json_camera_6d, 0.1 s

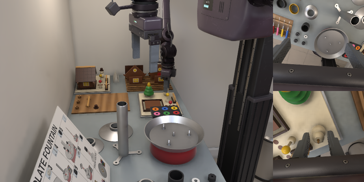R 162 -13 1429, 0 91 42, 31 -40 86, 35. L 21 -84 723, 1 90 43, -36 -40 84, 110. Base. Camera 665, 0 -90 -43
{"right": {"position": [0.162, -0.013, 1.429], "rotation": [-0.951, -0.131, 0.279, 0.308, -0.403, 0.862], "gripper": 0.035}, "left": {"position": [0.021, -0.084, 0.723], "rotation": [-0.933, 0.162, -0.323, -0.361, -0.402, 0.842], "gripper": 0.110}, "base": [0.000, 0.000, 0.000]}

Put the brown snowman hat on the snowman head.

{"right": {"position": [0.161, -0.030, 1.421], "rotation": [-0.951, -0.133, 0.278, 0.308, -0.403, 0.862], "gripper": 0.035}, "left": {"position": [0.021, -0.084, 0.723], "rotation": [-0.933, 0.163, -0.322, -0.361, -0.403, 0.841], "gripper": 0.110}, "base": [0.000, 0.000, 0.000]}
